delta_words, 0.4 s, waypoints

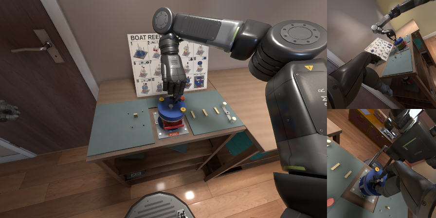R 55 300 338, -1 100 0, 26 0 -96, 14, tips 15 26 124, 15 68 125, 6 43 74, -10 41 66, -21 39 59. L -405 274 145, 40 87 31, -68 50 -53, 96, tips 15 12 123, 21 -106 124, 4 -106 125, -13 -107 122, -28 -104 102. Base. Head -13 40. Camera 459, 3 76 65, 100 -4 0

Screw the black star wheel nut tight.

R right 1 down 10 ccw 13 open 1t500500500i500499500m500500499r500500499l500500500 L right 0 tipaway 0 B500500500 E499500
